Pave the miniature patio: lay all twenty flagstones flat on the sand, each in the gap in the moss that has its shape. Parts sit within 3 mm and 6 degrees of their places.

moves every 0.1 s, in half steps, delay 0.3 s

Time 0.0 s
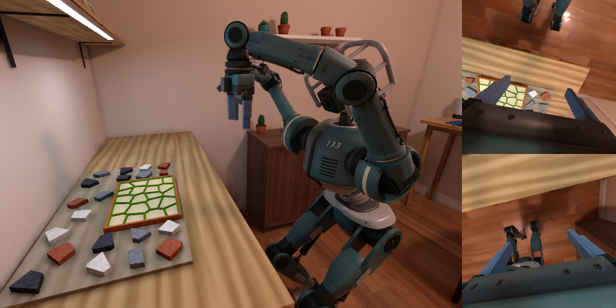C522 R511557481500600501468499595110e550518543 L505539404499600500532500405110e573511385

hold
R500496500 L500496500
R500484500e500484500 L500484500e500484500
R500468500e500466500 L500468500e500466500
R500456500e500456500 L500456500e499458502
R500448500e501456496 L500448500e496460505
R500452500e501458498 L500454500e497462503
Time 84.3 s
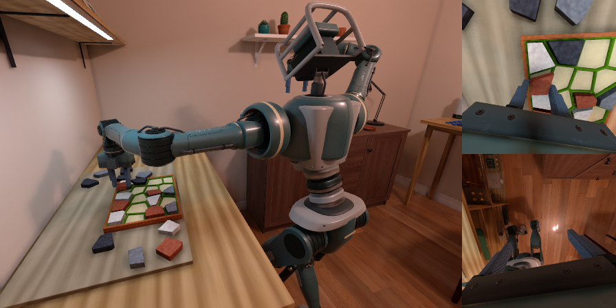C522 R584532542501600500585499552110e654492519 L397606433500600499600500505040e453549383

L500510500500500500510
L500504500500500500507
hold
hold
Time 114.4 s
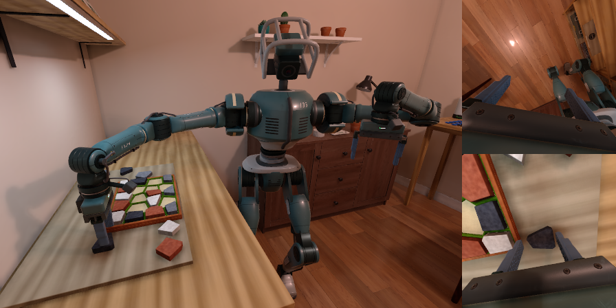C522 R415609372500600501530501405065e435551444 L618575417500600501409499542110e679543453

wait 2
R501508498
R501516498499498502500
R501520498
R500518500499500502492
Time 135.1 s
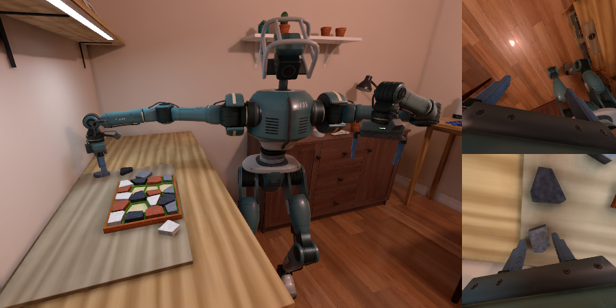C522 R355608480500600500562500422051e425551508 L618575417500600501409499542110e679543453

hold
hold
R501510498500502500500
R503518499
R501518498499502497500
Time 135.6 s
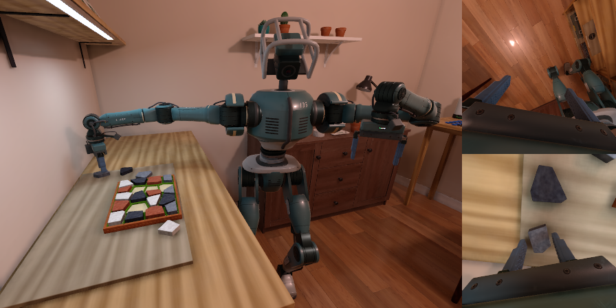C522 R355609480499600500562501422051e425551508 L618575417500600501409499542110e679543453

R500514500499502497492
R500508500500500500500
R500502500499500502492
R500500500500500500492
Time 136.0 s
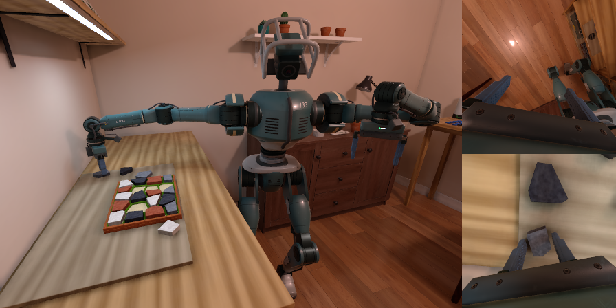C522 R355612480500600500561500421051e425552507 L618575417500600501409499542110e679543453

hold
hold
R500496500500500500492
R500482500
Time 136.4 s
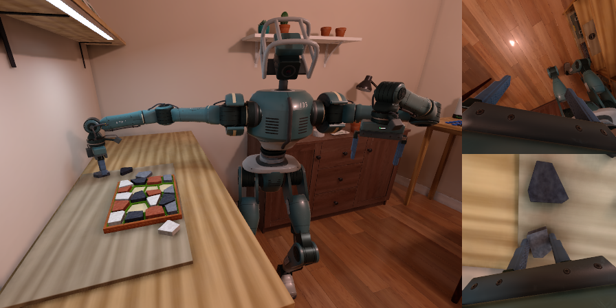C522 R355613480500600500561500421041e425552507 L618575417500600501409499542110e679543453

R503468499
R513460494500494500500
R527458484500486500500
R550464464500474500500e512494538
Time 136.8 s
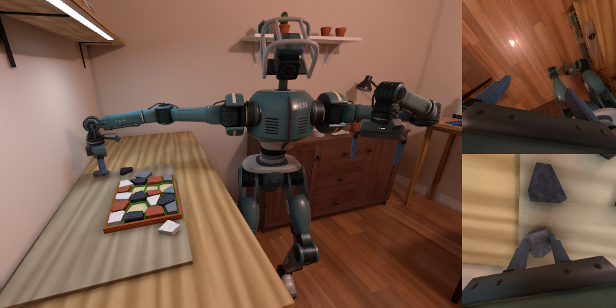C522 R355610479500600500561500421040e425552507 L618575417500600501409499542110e679543453

R573476447500464500500e514502541
R587488439500458500500e516504535
R592496436500454500500e510500527
R593500432501452498500e506500513
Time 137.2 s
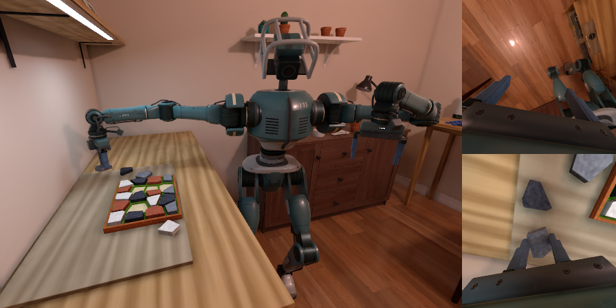C522 R361603475500600500569500428040e426549513 L618575417500600501409499542110e679543453

R594502431501452498500e501502503
R595502431500454500500e499500497
R593500432500454500500e496502488
R590500436499456497500e490500480
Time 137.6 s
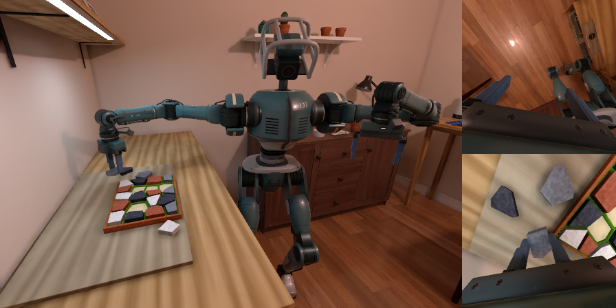C522 R383601460499600501591501459040e429549519 L618575417500600501409499542110e679543453

R582502439499458497500e491502476
R559506457500470500500
R537512472500482500500
R517512489
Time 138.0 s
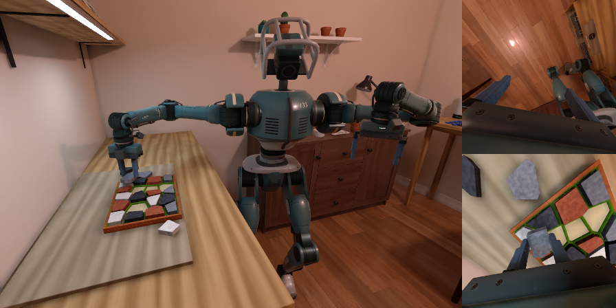C522 R403601445499600501600501492040e428549517 L618575417500600501409499542110e679543453

R505508498
hold
R500500500500498500500
hold
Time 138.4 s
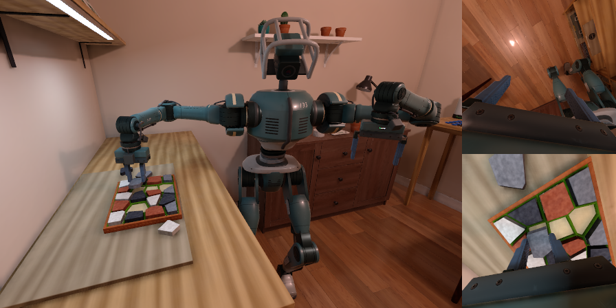C522 R410604440499600500600501504040e427549513 L618575417500600501409499542110e679543453

hold
hold
R499506497
R499514497500498500500
R498518499
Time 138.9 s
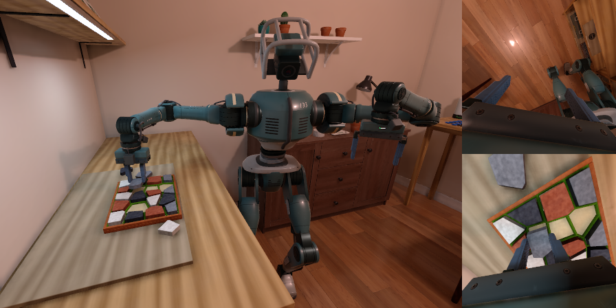C522 R410604440499600500600501505040e427549513 L618575417500600501409499542110e679543453

R500516500
R500512500
R500508500500500500510
R500504500500500500506
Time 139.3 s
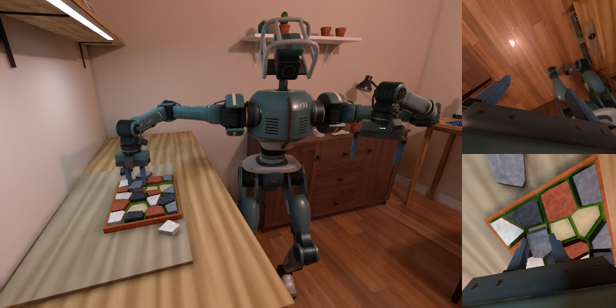C522 R410607440499600501600501506040e426549513 L618575417500600501409499542110e679543453

hold
hold
hold
hold
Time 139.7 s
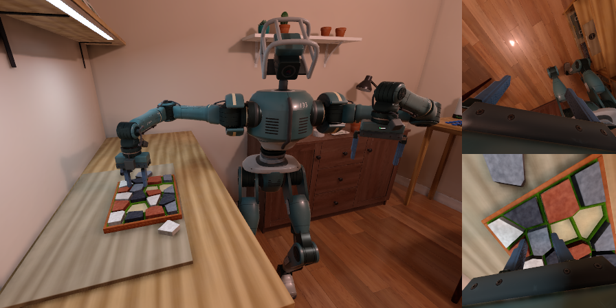C522 R410608440499600501600501506046e426549513 L618575417500600501409499542110e679543453

R500488500
R499478502
R493476514500496500500
R482478528500494500514e507504522
R463488553500490500500e517510537
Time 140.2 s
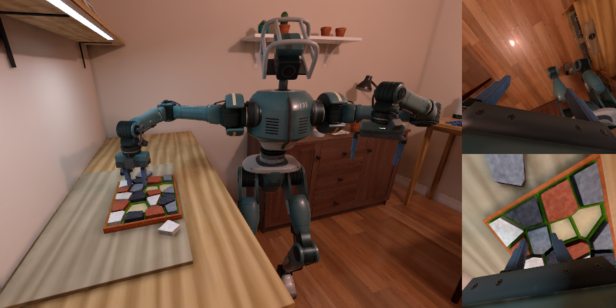C522 R410607440499600500600501506046e426549513 L618575417500600501409499542110e679543453

R446496577500486500500
R437500592501482498500
R435500596500480500500e529502550
R435500598500480500500e528502548
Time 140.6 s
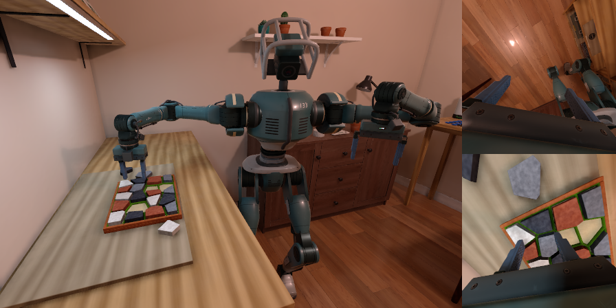C522 R404603449499600500599501512060e428550518 L618575417500600501409499542110e679543453

R434504600500480500500e522498535
R436510594500482500500e517502525
R442520584502484501500e513506517
R458524560501488503500
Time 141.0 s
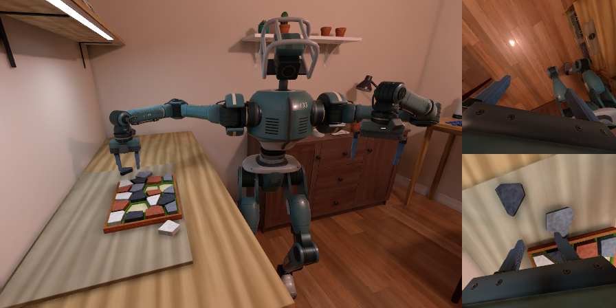C522 R390603470500600500597500526060e434550529 L618575417500600501409499542110e679543453

R474522538499492502500
R488514517500496500500
R496508505
hold
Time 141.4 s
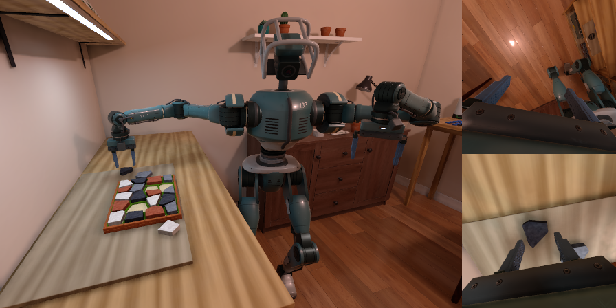C522 R379607486500600500593500536060e437551533 L618575417500600501409499542110e679543453

hold
R500500500
hold
hold
R500508500
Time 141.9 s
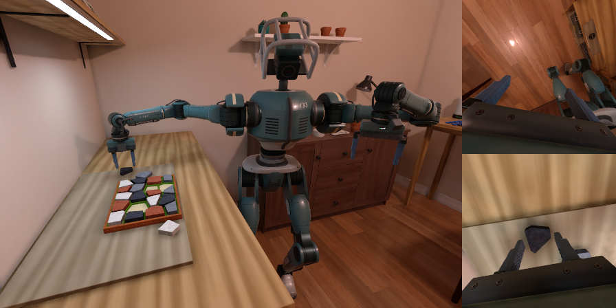C522 R378609487500600500593500537060e437551533 L618575417500600501409499542110e679543453

R501516498
R499520497
R498518499500500500492
R500510500
hold
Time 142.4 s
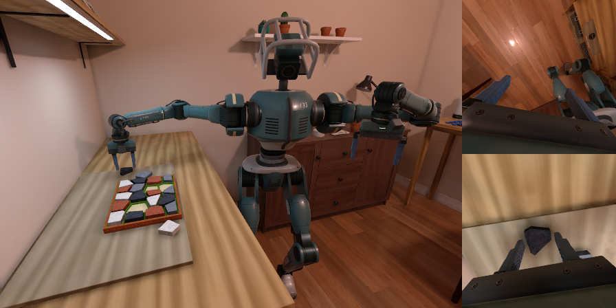C522 R378611487500600500593500537060e437552533 L618575417500600501409499542110e679543453

R500500500500500500492
R500500500
hold
R500498500
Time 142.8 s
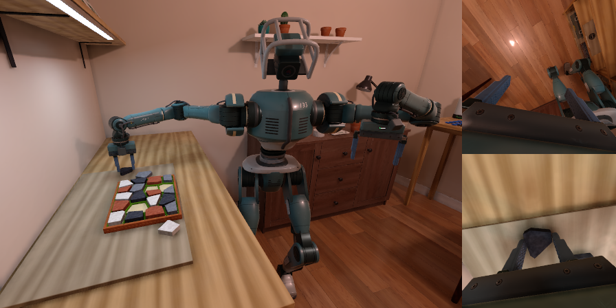C522 R378613487500600500593500537052e437552533 L618575417500600501409499542110e679543453

R500484500500500500492
R503468499
R513458492e504494506
R528456480
R553466461
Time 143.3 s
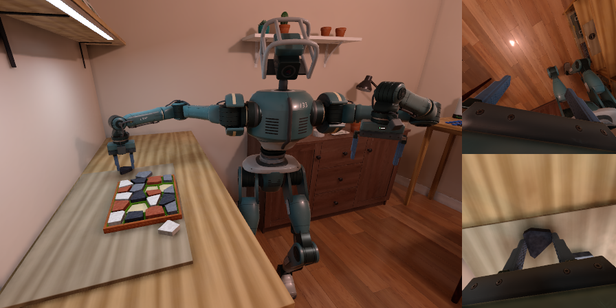C522 R378611487500600500593500537051e437552533 L617575417500600501409499542110e679543453

R576480446
R590490434500500500500e504498506
R596496429e499504497
R599500428e492502491
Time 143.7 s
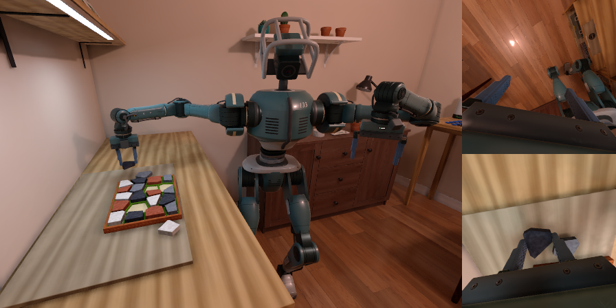C522 R387603481499600500593500537051e438550535 L618575417500600501409499542110e679543453

R601500429e486502480
R601500427e478502471
R599500428e472500459
R594500431e468498451
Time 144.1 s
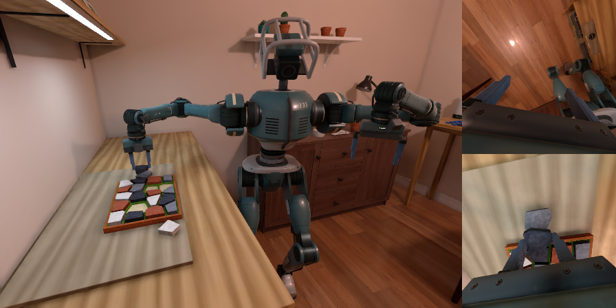C522 R405602467499600500593501537051e438549535 L618575417500600501409499542110e679543453

R585500436e469500447
R562506456e475500456
R539512473e483500469
R517512487e493500485
